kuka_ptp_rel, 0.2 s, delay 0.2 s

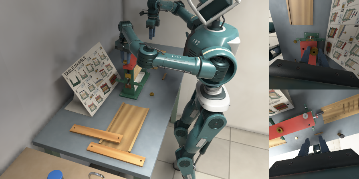R joints 97 71 -73 126 -73 108 77, 336 -288 306, 0 0 -100, -34 -94 0, 32. L joints 98 2 -88 72 -84 95 -47, 485 -48 255, 1 1 -100, 89 -45 1, 26. Torso joints 479. Base. Camera 350 1136 952, 5 -79 -61, -100 -7 0

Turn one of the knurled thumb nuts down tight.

R: PTP_REL {A1 0.02, A2 0.03, A3 0.02, A4 0.06, A5 0.03, A6 0.01, A7 0.03}
L: PTP_REL {A1 -0.45, A2 0.14, A3 0.67, A4 0.23, A5 -0.52, A6 0.32, A7 -23.71}
L: GRIP(16.4)
